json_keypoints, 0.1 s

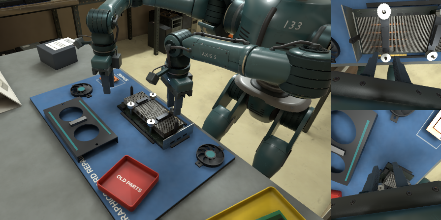R 480 -303 95, 0 1 -100, -78 -62 0, 31. L 378 -109 74, 0 0 -100, -33 -94 0, 34. Base. Camera 833 283 544, -57 -53 -63, -71 70 5
{"right": {"points": [480.4, -303.7, 215.2, 499.8, -286.8, 95.2, 459.9, -318.7, 95.2]}, "left": {"points": [378.4, -109.2, 193.8, 369.3, -134.5, 73.8, 387.3, -83.2, 73.9]}, "base": [0.0, 0.0, 0.000]}

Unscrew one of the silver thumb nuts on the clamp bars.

{"right": {"points": [480.4, -303.6, 214.9, 499.8, -286.8, 94.9, 459.9, -318.7, 94.9]}, "left": {"points": [378.2, -109.3, 188.8, 370.7, -115.6, 68.8, 385.9, -102.0, 68.9]}}
